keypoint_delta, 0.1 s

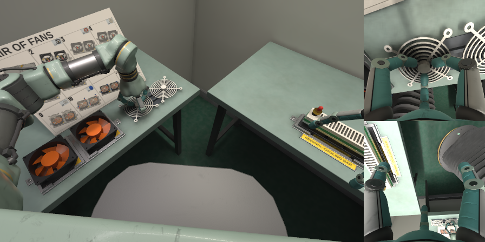R 376 347 169, 0 100 0, -99 0 -15, 142, tips 0 -82 147, 71 41 147, -71 41 147. L -174 525 447, 0 100 0, 48 0 87, 33, tips 0 25 132, 21 -12 132, -21 -12 132. Base. Camera 542, 0 82 58, 100 0 0

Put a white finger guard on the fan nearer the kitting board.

R500500500500500500500500500 L500500500498501496503501504t500497500i498501500m502501500 B500500500
